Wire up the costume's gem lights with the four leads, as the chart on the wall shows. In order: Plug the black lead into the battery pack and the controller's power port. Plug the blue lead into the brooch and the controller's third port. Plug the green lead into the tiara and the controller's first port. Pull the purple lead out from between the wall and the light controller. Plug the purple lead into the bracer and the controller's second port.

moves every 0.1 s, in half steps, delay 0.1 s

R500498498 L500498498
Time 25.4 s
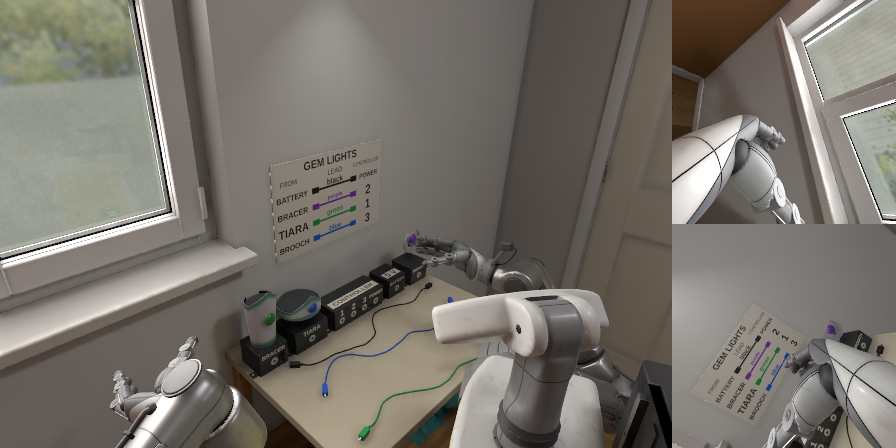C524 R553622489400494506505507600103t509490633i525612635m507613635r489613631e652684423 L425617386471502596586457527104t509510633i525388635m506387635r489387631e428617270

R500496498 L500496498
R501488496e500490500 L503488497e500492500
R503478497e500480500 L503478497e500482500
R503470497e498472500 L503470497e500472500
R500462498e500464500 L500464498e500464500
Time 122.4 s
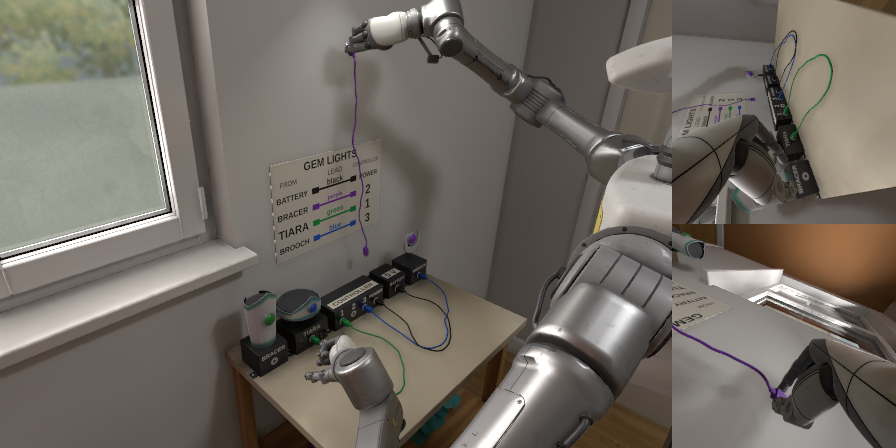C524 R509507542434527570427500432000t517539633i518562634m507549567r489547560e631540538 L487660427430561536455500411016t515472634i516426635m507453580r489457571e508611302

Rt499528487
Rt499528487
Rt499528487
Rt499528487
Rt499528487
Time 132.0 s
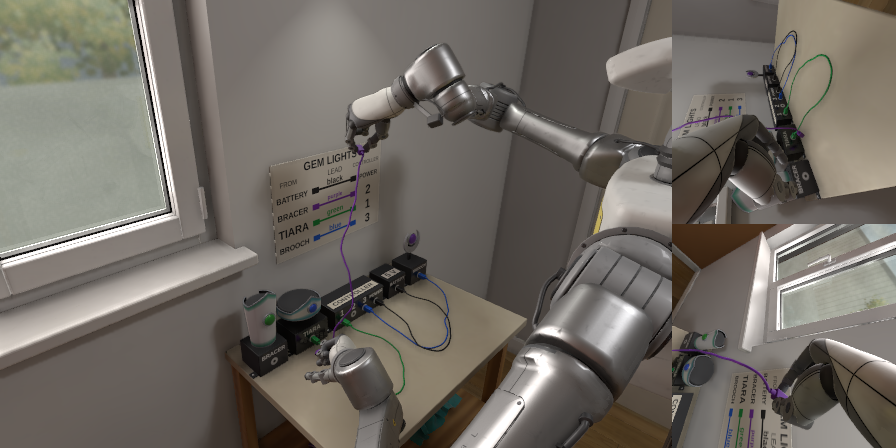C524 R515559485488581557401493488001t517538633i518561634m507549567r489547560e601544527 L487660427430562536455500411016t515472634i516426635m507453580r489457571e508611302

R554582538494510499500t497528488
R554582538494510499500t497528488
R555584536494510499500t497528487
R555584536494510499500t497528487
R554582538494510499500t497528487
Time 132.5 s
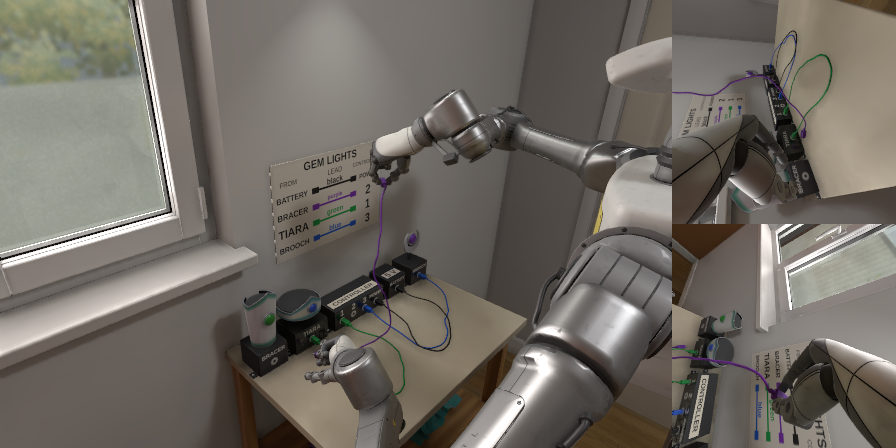C524 R529582495493584553400493497001t517538633i518561634m507549567r489547560e615561536 L487660427430562536455500411016t515472634i516426635m507453580r489457571e508611302

R554582538494510499500t497528488e568554523
R555584536496510499500t497528488e567552519
R553584536496510501500t497528488e572554516
R553582536494510500500t497528488e577550513
R554584538494510499500t497528488e575550506
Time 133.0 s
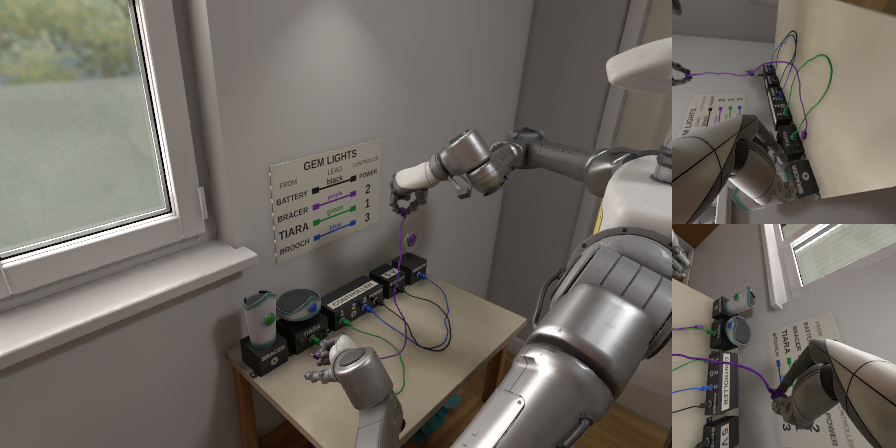C524 R545607505497587549401493507001t517538633i518561634m507549567r489547560e635575541 L487660427430562536455500411016t515472634i516426635m507453580r489457571e508611302

R554582538496510499500t497528488e579546505
R553582536496510501500t497528488e578540501
R553584534494508500500t497528488
R555584534494508499500t497528488
R558584531494510499500t497528488
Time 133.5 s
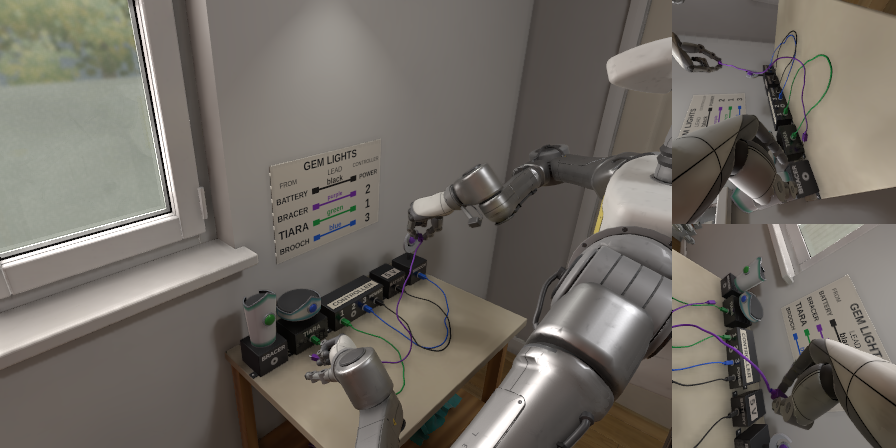C524 R559630515502590544401494516001t517538633i518561634m507549567r489547560e656586540 L487660427430562536455500411016t515472634i516426635m507453580r489457571e508611302

R563582522496510501500t497528488
R567578513496508501500t497528488
R571576503496508499500t497528488e568524482
R574574494498506500500t497528488e564520481
R576572486498504500500t497528488e564522477
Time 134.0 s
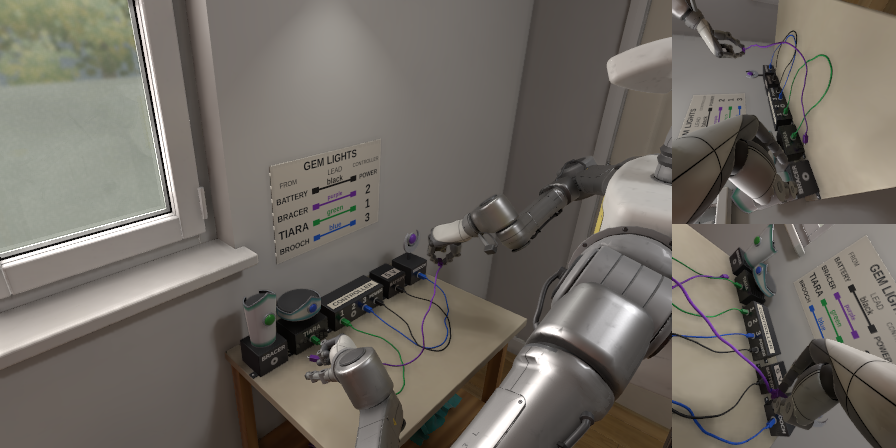C524 R578652517505591541403495524001t517538633i518561634m507549567r489547560e676593535 L487660427430561536455500411016t515472634i516426635m507453580r489457571e508611302

R575566481498504500500t497528488e561516478
R571560479498504501500t497528488
R565554479498504500500t497528488
R560550482498504500500t497528488
R553544484498504500500t497529487
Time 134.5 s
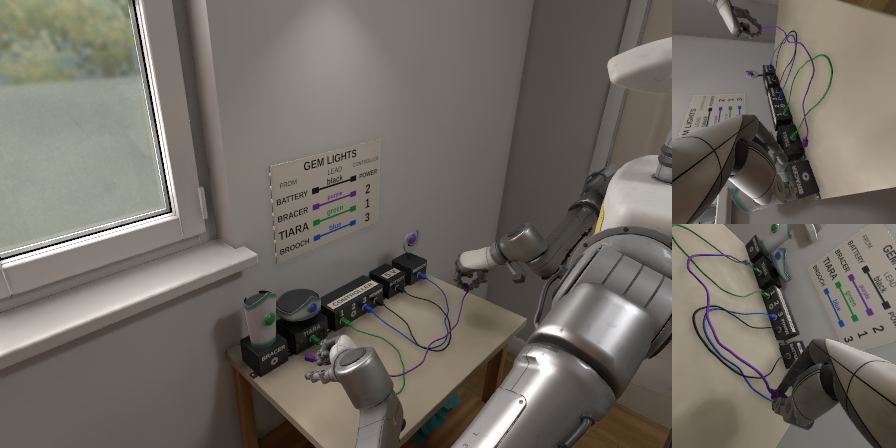C524 R596668512506592539404495527001t517538633i518561634m507549567r489547560e691597528 L487660427430561536455500411016t515472634i516426635m507453580r489457571e508611303

R547538487t497529487
R538532489498502500500t497528488
R529528491t497528488
R516516494t497528488
Rt497529487
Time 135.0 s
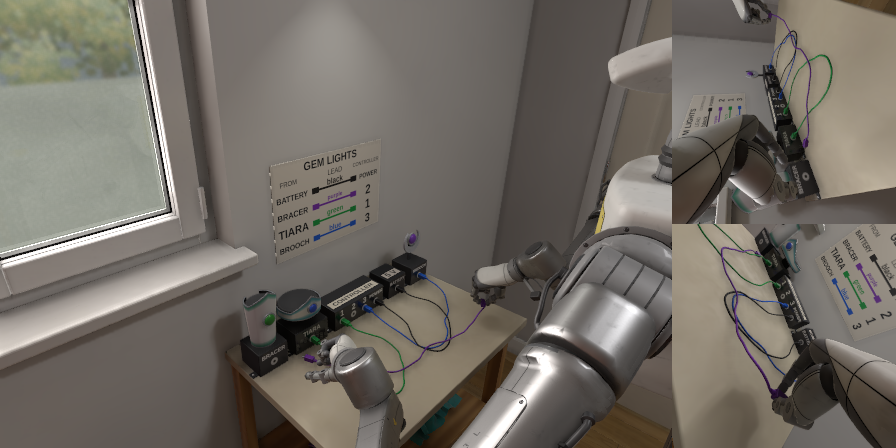C524 R605676509507592537404495529001t517538633i518561634m507549567r489547560e697599524 L487660427430561536455500411016t515472634i516426635m507453580r489457571e508611303

Rt497529487
Rt497528488
Rt497528488
R502508499t497528487
R502522499t497529487e494512499
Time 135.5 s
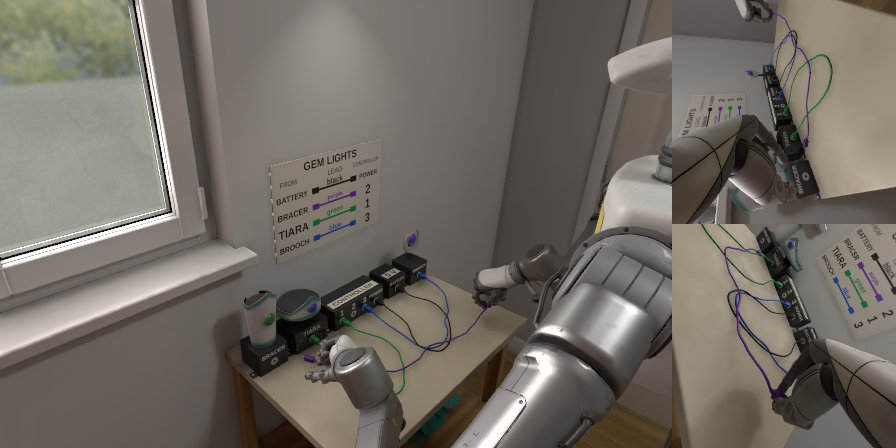C524 R605677509507592537404495529001t517538633i518561634m507549567r489547560e697599524 L487660427430561536455500411016t515472634i516426635m507453580r489457571e508611303

R502532499t497529488e493518496
R500532498t497528488e495520495
R502528499t497528488e496518493
R502526499t498527489i505472485e498516493
R502522499t498513495i502486494e497512495
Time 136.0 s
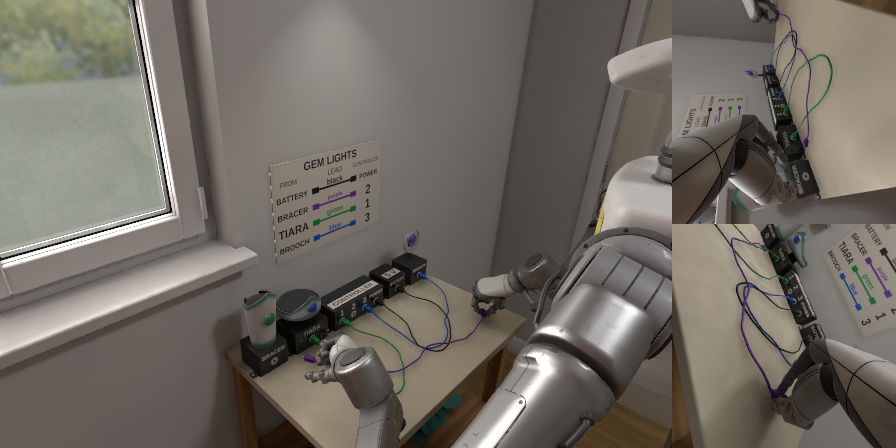C524 R605685509507592538404495529001t517538633i518561634m507549567r489547560e696604522 L487660427430561536455500411016t515472634i516426635m507453580r489457571e508611303

Rt500501500i499500500
Rt500499500i500501500
hold
Rt500499500i501500500
Rt500498500
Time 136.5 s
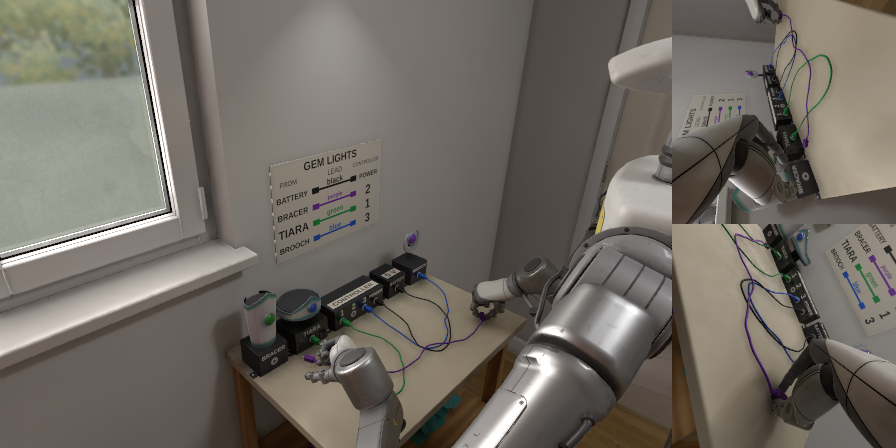C524 R605686509507592538404495529003t516536633i518564634m507549567r489547560e696604522 L487660427430561536455500411016t515472634i516426635m507453580r489457571e508611303

Rt499494500i499505500m500500501r500499501
Rt498491501i498508500m500499505r500498505
Rt498490502i498509501m500499504r500499506
Rt498490502i499504501m500499507r500499506
Rt498490502m500501505r500499506
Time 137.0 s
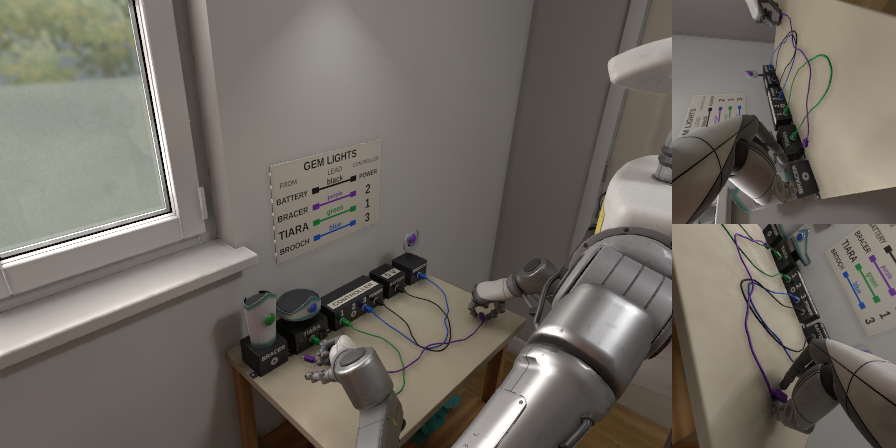C524 R605686509507592538404495529012t516532633i516573635m507548572r489545565e696604522 L487660427430561536455500411016t515472634i516426635m507453580r489457571e508611303

Rt498491502m500501504
R504494501t498492502m500500502r500499503
R504480499m499500502
R500474498511500497500t500499500m499500502
R500482494525498492500t501504499m500500502
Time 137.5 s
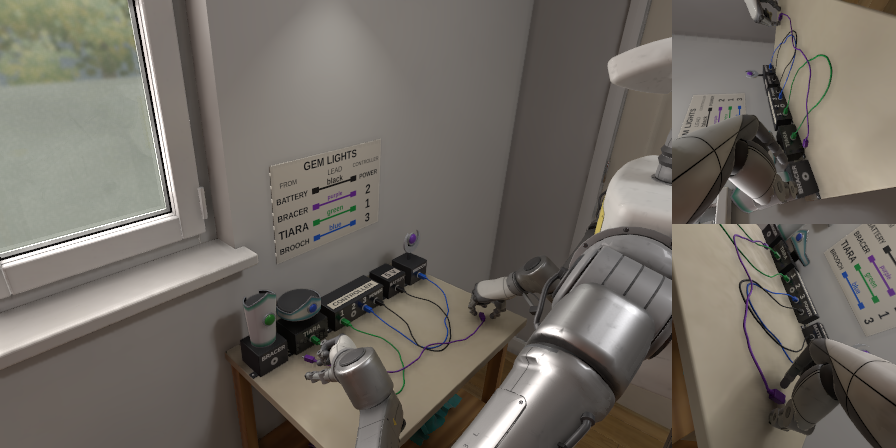C524 R605684509507592538404495529021t514523635i516573636m507548577r489543571e696604522 L487660427430561536455500411016t515472634i516426635m507453580r489457571e508611303

R498490491532498489500t501505499
R496492491536498488500m500500502
R496494491538498487500t500502500m500499501e458558486
R498494493538498487500e456554485
R497496495534498488500t500501500
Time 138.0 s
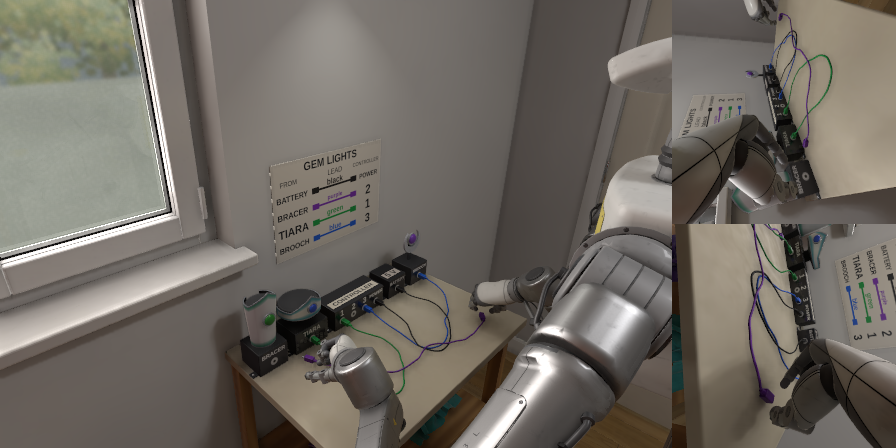C524 R604681509515575565403498526016t515528634i516573636m507547580r489543571e687618519 L487660427430561536455500411016t515472634i516426635m507453580r489457571e508611303

R500498494527498490500
R499498496518500494500
R500498498
R502498499502500499500
hold
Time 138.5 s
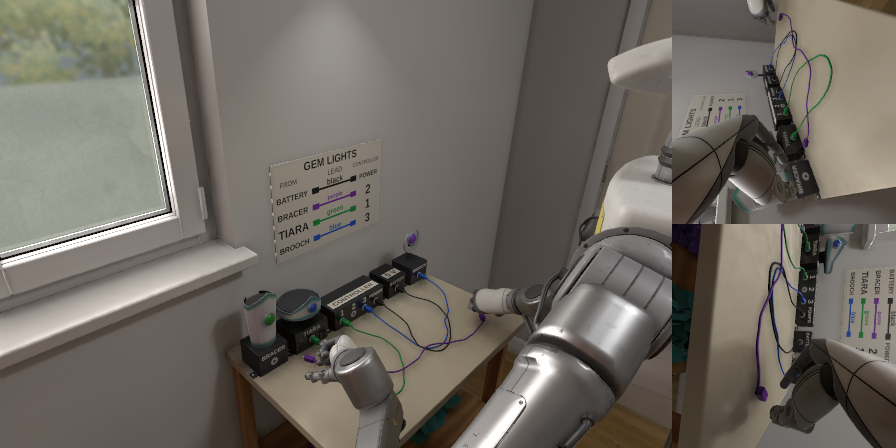C524 R604680508519562576403500525015t515528634i516573636m507547580r489543571e684623516 L487660427430561536455500411016t515472634i516426635m507453580r489457571e508611303

hold
R502506500500492500500 L499504512
R502514500500482500500 L497512530
R504520501500478500500 L494524556
R504522501498480500500t500501500i500499500 L491532578
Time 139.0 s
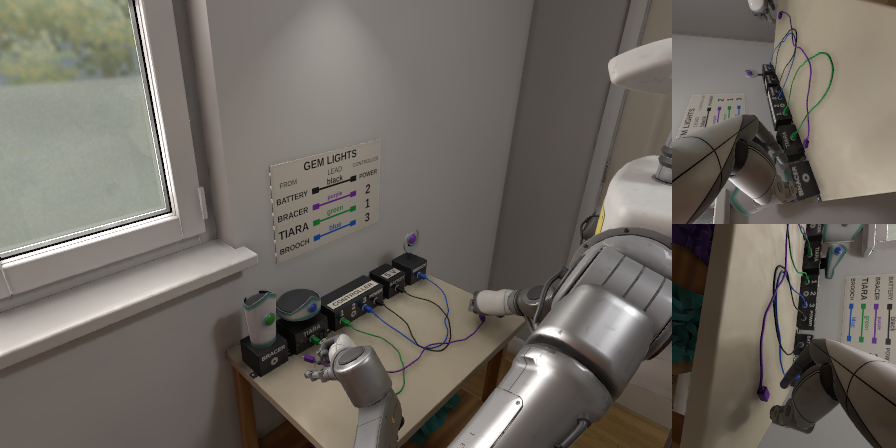C524 R604682508513561578401500516015t515528634i516573636m507547580r489543571e686620518 L487662432430561536455500411016t515472634i516426635m507453580r489457571e507615309

R504524501498488500500t501504500i500495500 L488538592
R502524499t501505500i500494500e497498503 L487540594
R502518499t501505500i501494500 L489542592
R500508498t501505500i501494500 L490542590e497536596
Rt501504500i501494500 L492540574
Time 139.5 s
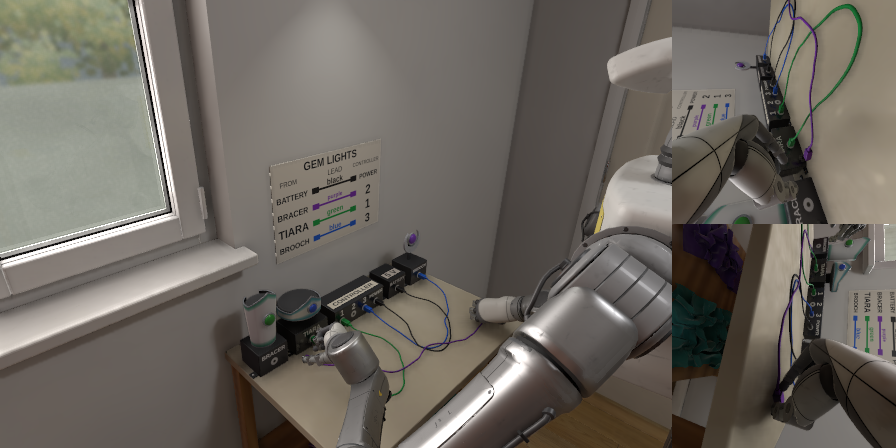C524 R604687509507561579400500509007t516534634i516567636m507547580r489543571e686619518 L483673456430562535455500411016t515472634i516426635m507453580r489457571e505628334

Rt501505500i501493500 L493534552
Rt501505500i501491499 L497522528
R504504499t501505500i501490499 L500508510
Rt501509497i502487496 L502500500
Rt502521491i504475489m500500497r500501497
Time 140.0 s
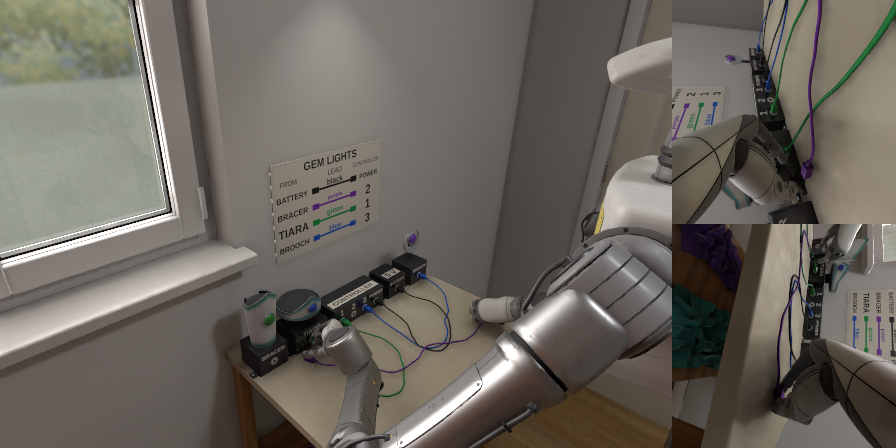C524 R604687508507561579400500509001t516537635i517563637m507547580r489543571e686619518 L482680466430561536455500411016t515472634i516426635m507453580r489457571e507631342

Rt504533484i507465481r500500497
Rt504533484i504462479m500500496r500500497
R508516494497498497500t504533485i501464480m500500497r500500497
Rt504533485m500500497r500500497
Rt504533484m500500497r500501497
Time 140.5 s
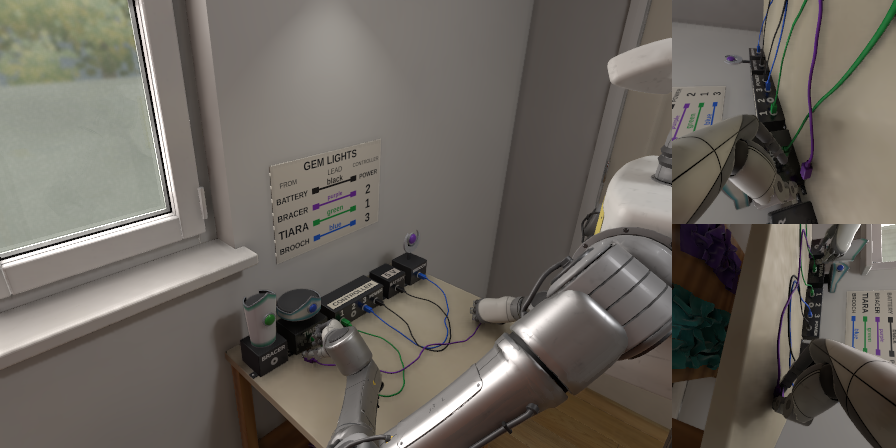C524 R604687508506561579400499508000t517539634i517562636m507547575r489544566e686619518 L482680466430561536455500411016t515472634i516426635m507453580r489457571e507631342

Rt503534484m500500497r500501497 L500496500
Rt503533484m500500497r500501497
Rt503533484m500500497r500501497
Rt502533484m500500497
Rt502533484i507463480m500501498r500501498
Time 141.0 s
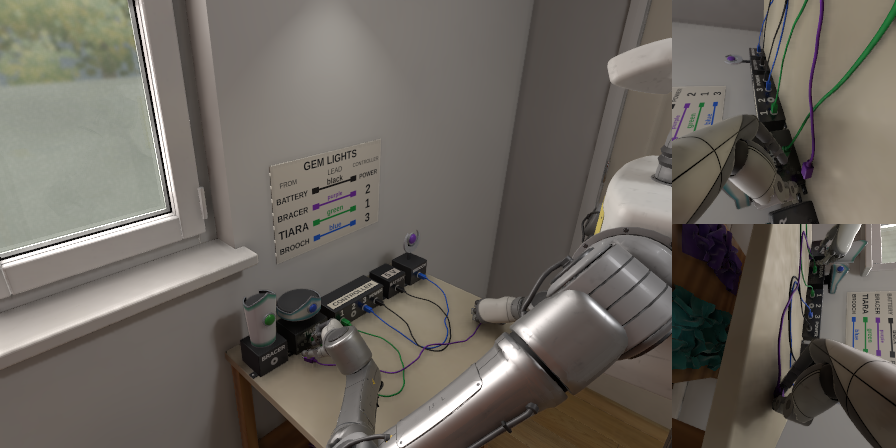C524 R604687508506561579400499508000t517539634i517562636m507547570r489545562e686619519 L482680466430561536455500411016t515472634i516426635m507453580r489457571e506631342

Rt502533484m500501498r500501499 L500502498500498500500
Rt501533484m500501499 L502512500500496500500
Rt501533484 L503522503500496500500
Rt501533484 L504524501500496500500
Rt500533484 L502522499t500497500i500501500
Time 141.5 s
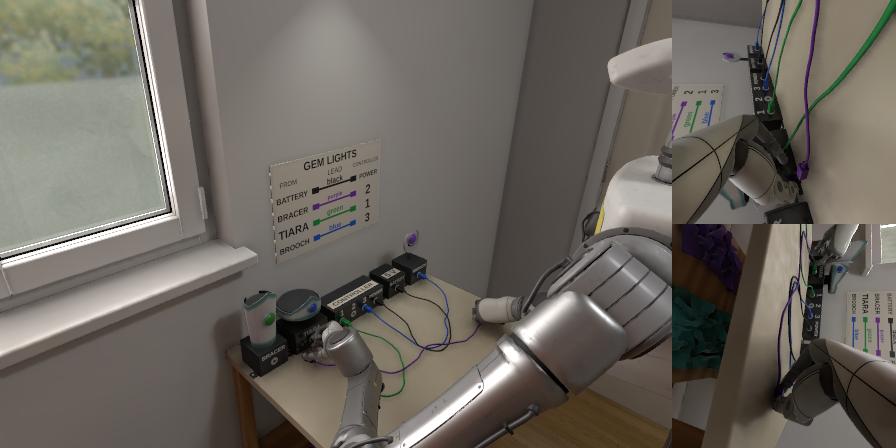C524 R604687508506561579400499508000t517539634i517562636m507548568r489546560e686619519 L482683467429562534457500410015t515472634i516427635m507453580r489457571e510634343

Rt500533484 L500522500t501494500i500503501
Rt500532484i507462479 L502524500i500503501
Rt499532484 Lt501495500i500503501
Rt499533484 L500510500t501495500i501506500
Rt499533484 Lt501495500i501507500
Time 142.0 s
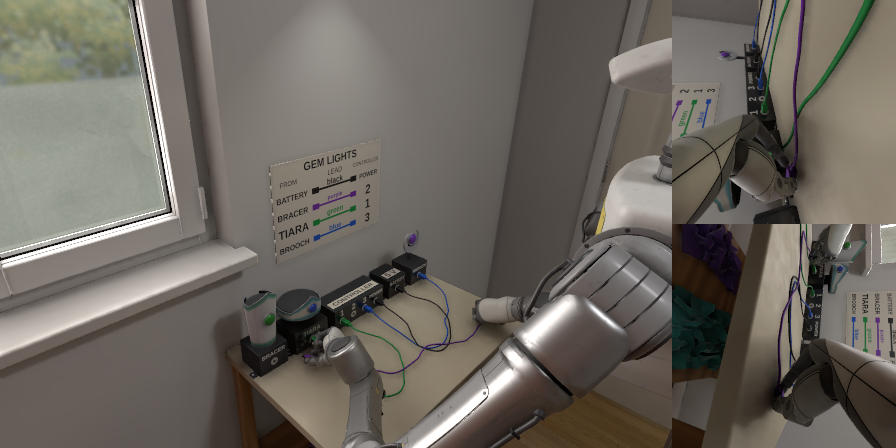C524 R604687508506561579400499508000t517539634i517562636m507548568r489546560e686619519 L482686467429562534458501409006t516465634i516432636m507453580r489457571e512637343

Rt499533485 Lt501495500i501507500
Rt498533485 Lt501493498i502509497
Rt498533485 Lt502478492i504523491m500500497r500499497
Rt498533484 Lt504466485i507534483r500500497
Rt498533484 Lt505463483i508536481m500500496r500500497
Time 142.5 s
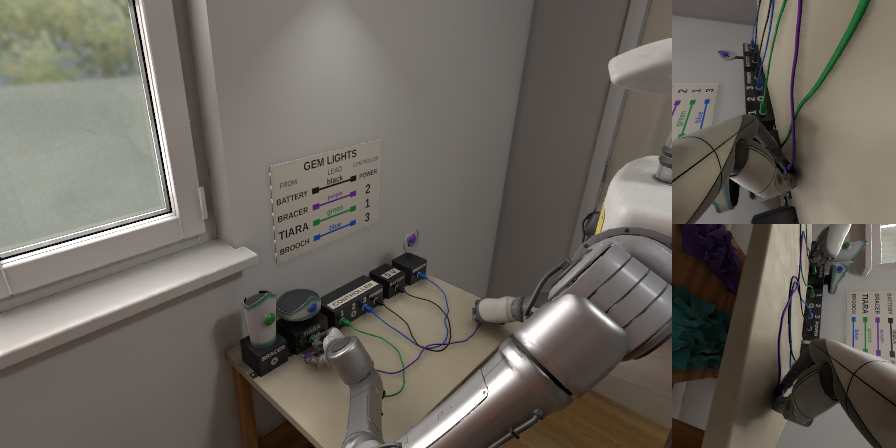C524 R604687508506561579400499508000t517539634i517562636m507548568r489546560e686619519 L482687467429562534458500409000t517462634i517438636m507453578r489456569e512637344

Rt497533484 Lt504464483m500500497r500500497
Rt497533485 Lt504464483m500500497r500500497
R502500500t497533485 L500496498t504464483m500500497r500499497
R494482499500498498500t496533485 L499480496500502500500t504464483m500500497r500499497
R484462496500494498500t496533485 L494462490500506500500t504464483m500500497r500499497
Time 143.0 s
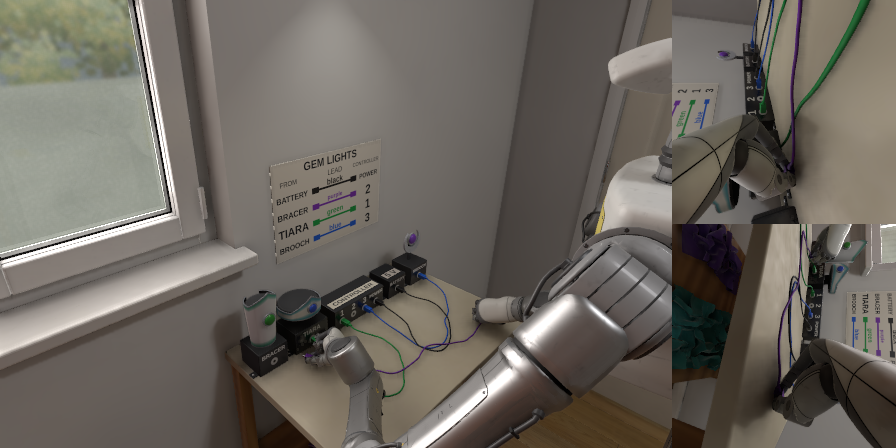C524 R604687508506562579400500508000t517539634i518562636m507548568r489546560e686619519 L482686467429562534457500409000t517461635i517438636m507452574r489456565e511636343

R473446493500492500500t495529487i506466482 L489456479500512502500t504464483m500500497r500499497
R462446488500488500500t493522491i504474488m500501499r500501499 L482458465500518502500t504464483m500500497
R440460483502480500500t494515494i503481492e460490521 L474470454502526500500t504464483m500500497r500499498
R423478479502474500500t495516494e445496521 L470484447502532500500t504464483m500499497r500499499
R411488478502470500500t494517495e440500518 L465490444502534500500t504464483
